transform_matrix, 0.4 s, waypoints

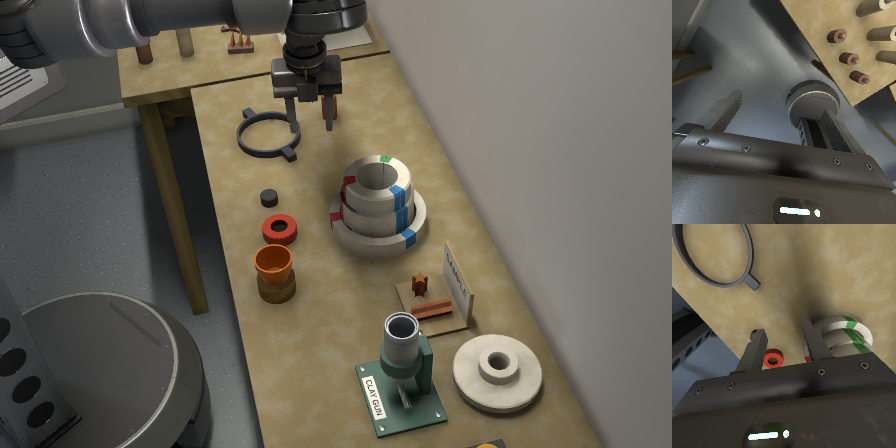R 427 -390 885, 0 -1 -100, 69 -72 1, 49. L 442 396 1041, 0 0 -100, 0 -100 0, 110. Base. Camera -337 -1170 1745, 51 49 -71, 66 -75 -4
right matrix: 0.724 0.690 0.002 0.427 0.690 -0.724 -0.009 -0.390 -0.005 0.008 -1.000 0.885; gripper: 0.049
left matrix: 1.000 0.000 -0.001 0.442 0.000 -1.000 0.000 0.396 -0.001 0.000 -1.000 1.041; gripper: 0.110
base: 0.000 0.000 0.000

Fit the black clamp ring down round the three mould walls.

right matrix: 0.290 0.957 0.000 0.437 0.957 -0.290 0.001 -0.320 0.001 -0.001 -1.000 0.842
left matrix: 1.000 0.000 0.000 0.442 0.000 -1.000 0.000 0.396 0.000 0.000 -1.000 1.042
